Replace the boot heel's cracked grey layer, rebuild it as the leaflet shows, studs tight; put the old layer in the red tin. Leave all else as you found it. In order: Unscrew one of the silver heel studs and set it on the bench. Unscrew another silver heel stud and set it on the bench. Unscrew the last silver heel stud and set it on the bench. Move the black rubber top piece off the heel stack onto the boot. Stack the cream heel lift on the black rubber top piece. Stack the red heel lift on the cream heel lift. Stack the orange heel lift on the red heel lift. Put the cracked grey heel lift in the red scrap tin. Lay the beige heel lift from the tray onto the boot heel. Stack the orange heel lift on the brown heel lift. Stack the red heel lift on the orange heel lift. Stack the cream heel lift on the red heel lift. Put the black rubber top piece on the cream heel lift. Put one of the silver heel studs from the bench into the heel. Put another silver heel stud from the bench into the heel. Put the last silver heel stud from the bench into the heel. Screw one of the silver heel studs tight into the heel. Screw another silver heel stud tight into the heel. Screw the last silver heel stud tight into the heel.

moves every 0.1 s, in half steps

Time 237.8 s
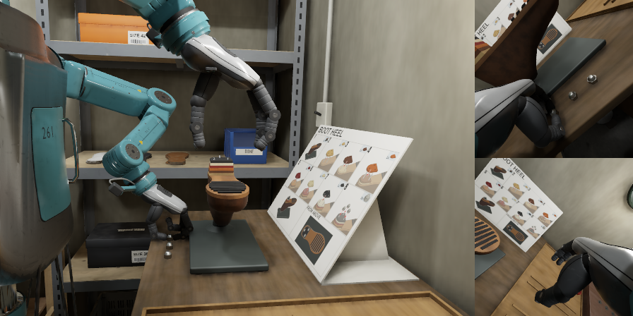C509 R498512370500600500599500514069t515505624i521589626m504589625e465474294 L463580443500600500401500487004t517468606i518440607m506457569e441504507

Lm500500497
Lt501498499m500500497
hold
L500500500m500499498
L500494500
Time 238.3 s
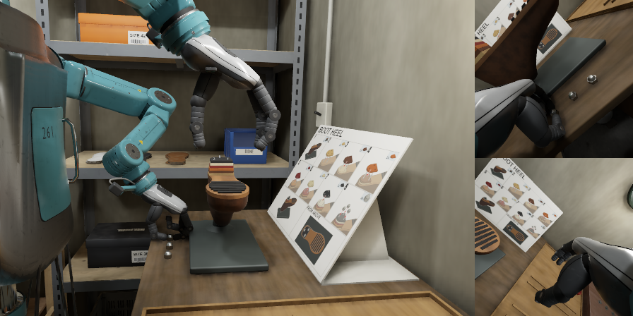C509 R498512370500600500599500514069t515505624i521589626m504589625e465474294 L463580443500600500401500487004t518467606i518440607m506456565e441504507

L502488500
L500482500
L500480500
L500478500500498500500e506482500
L500472500500494500500
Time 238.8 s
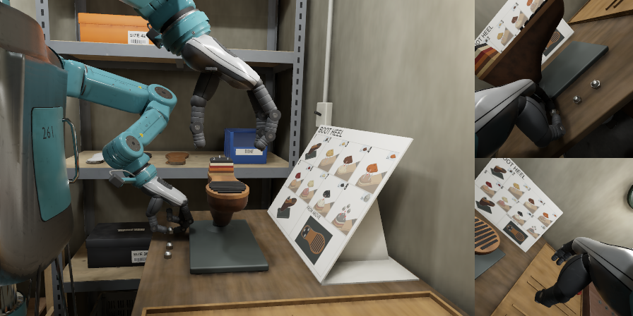C509 R498512370500600500599500514069t515505624i521589626m504589625e465474294 L463575443500600500401500486004t518467606i518440607m506456565e442501508

L500462500500488500500
L502452502500484500500
L504440502500482500500
L506428504500478500500e513464491
L510418503500474502500e515456489
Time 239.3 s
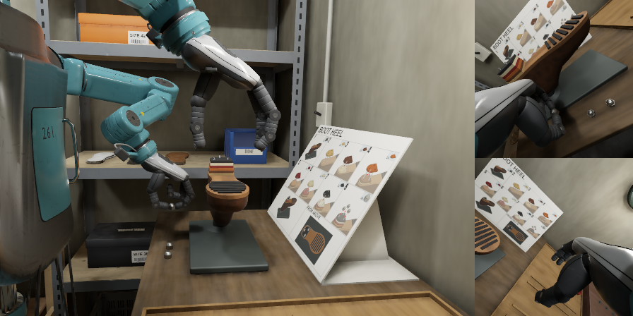C509 R498512370500600500599500514069t515505624i521589626m504589625e465475294 L464559443500600499405500469004t518467606i518440607m506456565e444495507

L516410507502470502500e515450487
L523404511502468500500e517420481
L531404514500468500500e511392481
L539408516500468500500e499382486
L547418521500468500500e492416493
